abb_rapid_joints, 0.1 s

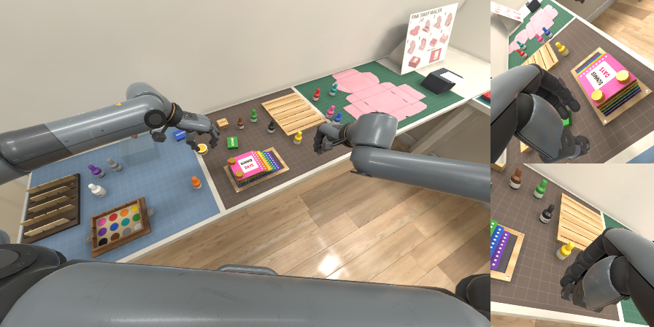R joints 48 87 -72 132 36 -47 70, 520 -216 154, 1 1 -100, 98 18 1, 0, tips 16 41 123, 24 52 125, 6 50 124, -13 41 61. L joints 37 77 -46 124 87 -49 -13, 504 166 164, -1 -1 -100, -46 89 0, 34, tips 17 -21 124, 26 -71 124, 6 -72 125, -13 -40 67. Torso joints 696. Base. Head 4 56. Camera 121 5 639, 56 4 -83, 7 -100 0
T_ROB_R: MoveAbsJ [47.7,87.0,-72.1,131.8,36.0,-47.4,69.5], vmax, fine, tool0;
T_ROB_R: g_MoveTo 0.0;
T_ROB_R: Set_thumb [16.4,40.8,123.3];
T_ROB_R: Set_index [23.9,51.9,124.5];
T_ROB_R: Set_middle [5.6,49.9,123.8];
T_ROB_R: Set_ring [-13.3,41.3,61.5];
T_ROB_L: MoveAbsJ [36.8,76.6,-45.7,123.9,86.7,-49.4,-13.1], vmax, fine, tool0;
T_ROB_L: g_MoveTo 33.7;
T_ROB_L: Set_thumb [16.7,-21.3,123.8];
T_ROB_L: Set_index [25.7,-71.3,124.4];
T_ROB_L: Set_middle [5.6,-71.6,124.6];
T_ROB_L: Set_ring [-13.1,-40.5,66.9];
Set_torso [696.2];
Set_base [0.0,0.0,0.0];
Set_head [3.9,56.0];

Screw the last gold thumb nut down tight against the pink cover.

T_ROB_R: MoveAbsJ [47.8,86.9,-72.1,131.7,36.1,-47.5,69.5], vmax, fine, tool0;
T_ROB_R: Set_thumb [17.4,44.6,122.3];
T_ROB_R: Set_index [23.9,49.7,123.9];
T_ROB_R: Set_middle [5.6,50.1,123.3];
T_ROB_R: Set_ring [-13.3,41.8,60.9];
T_ROB_L: MoveAbsJ [32.7,79.8,-46.5,128.2,69.3,-45.7,11.8], vmax, fine, tool0;
T_ROB_L: g_MoveTo 33.5;
T_ROB_L: Set_thumb [16.4,-21.1,123.7];
T_ROB_L: Set_index [25.8,-71.2,124.4];
T_ROB_L: Set_middle [5.6,-71.5,124.6];
T_ROB_L: Set_ring [-13.2,-40.5,67.0];
